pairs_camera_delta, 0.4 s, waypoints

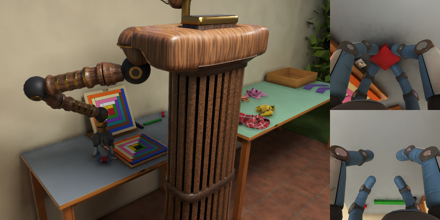R 123 61 2018, -1 93 36, -100 -4 6, 70, tips 0 -45 179, 45 0 179, 0 45 179, -44 0 179. L -363 286 1706, -1 93 36, -57 29 -77, 44, tips 0 32 178, 32 0 179, 0 -32 178, -32 0 179. Base. Camera 1715, 1 -93 -36

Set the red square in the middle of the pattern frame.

R: position x=+0 y=+0 z=+0 grip=+1 thumb thumb_x=+0 thumb_y=+0 thumb_z=+0 index index_x=+0 index_y=+0 index_z=+0 middle middle_x=+0 middle_y=+0 middle_z=+0 ring ring_x=+0 ring_y=+0 ring_z=+0 | L: position x=+19 y=-38 z=+1 rotation rx=+0.0 ry=+1.4 rz=+0.5 grip=-15 thumb thumb_x=+0 thumb_y=-3 thumb_z=-1 index index_x=-4 index_y=+0 index_z=-2 middle middle_x=+0 middle_y=+5 middle_z=-2 ring ring_x=+5 ring_y=+0 ring_z=-2 | base forward=+0 left=+0 turn_left=+0.0
